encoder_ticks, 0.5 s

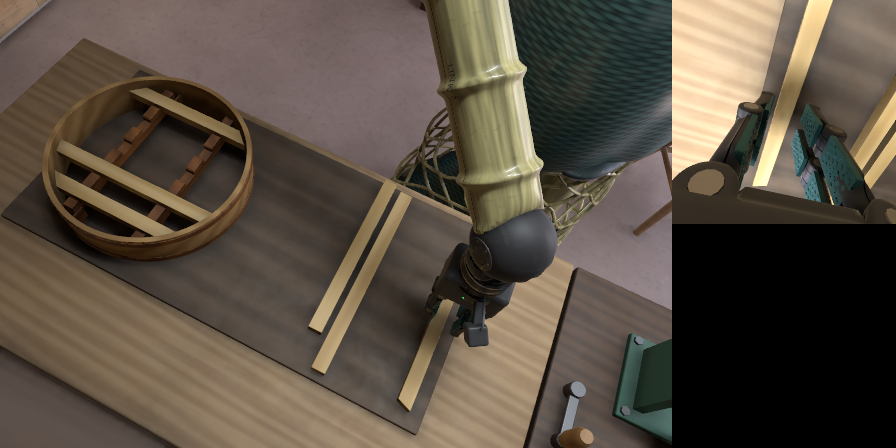R joints 134 -7 57 103 -45 -52 50, 538 264 73, 0 0 -100, 52 -86 0, 32. Torso joints 488. Camera 860 335 768, -33 -34 -88, -83 54 10
3573,1963,2700,3225,1540,1452,2615,32,488

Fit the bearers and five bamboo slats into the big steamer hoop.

3563,1954,2687,3226,1535,1472,2620,32,488
